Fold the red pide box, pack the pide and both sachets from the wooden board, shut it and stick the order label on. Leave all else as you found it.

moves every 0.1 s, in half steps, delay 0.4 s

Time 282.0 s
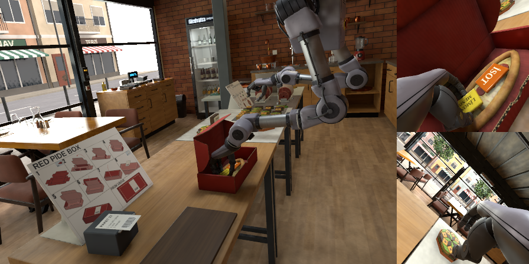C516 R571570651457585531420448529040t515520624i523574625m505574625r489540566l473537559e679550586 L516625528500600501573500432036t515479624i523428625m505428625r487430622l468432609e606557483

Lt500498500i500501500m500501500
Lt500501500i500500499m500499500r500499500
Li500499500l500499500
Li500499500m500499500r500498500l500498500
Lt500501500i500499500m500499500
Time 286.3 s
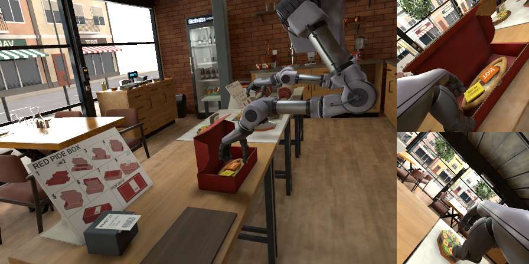C516 R570570652456585530419448528040t515520624i523574625m505574625r489540566l473537559e679550588 L528605513500600500575501433056t515489624i524418625m505418625r486418622l465418610e616546462

B493451566
B493447571
L498500500 B493443577
B493440581
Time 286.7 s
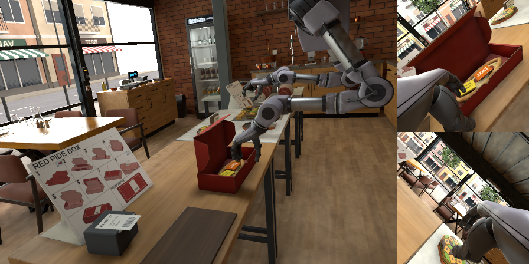C516 R565570656452585524416448517040t515520624i523574625m505574625r489540566l473537559e681550605 L540605513500600501583501444056t515489624i524418625m505418625r486418622l465418610e633546472

B492438584
B492437586
B492436586
B493437585
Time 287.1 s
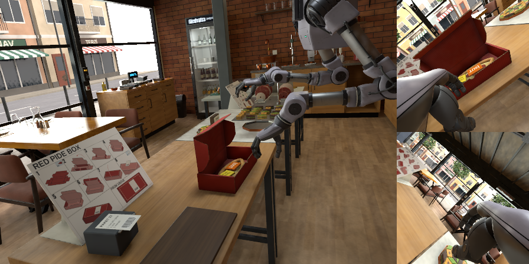C516 R555570661448585514415448499040t515520624i523574625m505574625r489540566l473537559e680550634 L561605516500600501593501462056t515489624i524418625m505418625r486418622l465418610e659546494

B493438583
B493441580
L498500499498500499500 B492444575
B493448571
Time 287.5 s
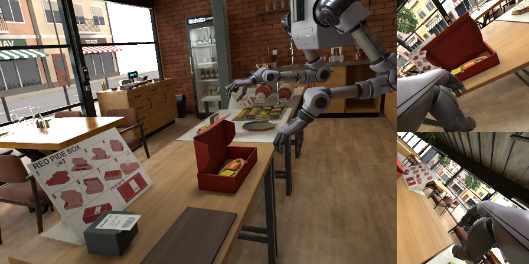C516 R543570664447585501417448478040t515520624i523574625m505574625r489540566l473537559e670550668 L584605525499600501599501486056t515489624i524418625m505418625r486418622l465418610e684546527

B493453564
B494459556
B494465547
B495472539
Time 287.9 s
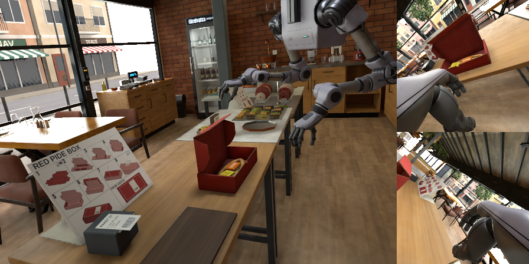C516 R531570664448585489424448460040t515520624i523574625m505574625r489540566l473537559e654550697 L602605538500600500600500508056t515489624i524418625m505418625r486418622l465418610e700546563

B496479529
B498486520
B499493510
hold
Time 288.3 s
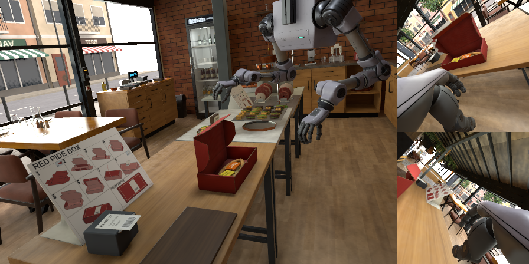C516 R523570663450585481431448449040t515520624i523574625m505574625r489540566l473537559e638550716 L613605549500600500597500524056t515489624i524418625m505418625r486418622l465418610e705546591

hold
hold
hold
hold
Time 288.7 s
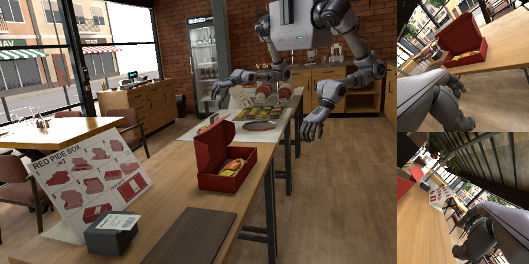C516 R520570662451585478434448446040t515520624i523574625m505574625r489540566l473537559e631550722 L616605553500600500596500529056t515489624i524418625m505418625r486418622l465418610e706546602

R500506500 L500506500
R500516500e500516500 L500516500e500516500
R500524500e500528500 L500524500e502528499
R500522500e498528501 L500522500e502526499
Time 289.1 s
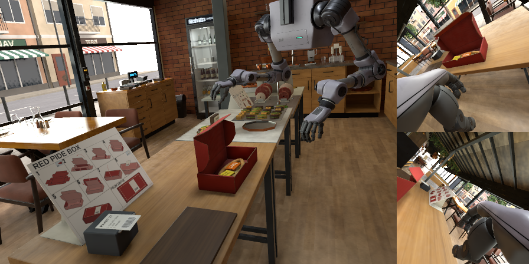C516 R520570662451585478434448446040t515520624i523574625m505574625r489540566l473537559e631550722 L616605552500600500596500528056t515489624i524418625m505418625r486418622l465418610e706546602

hold
L500502500
hold
hold
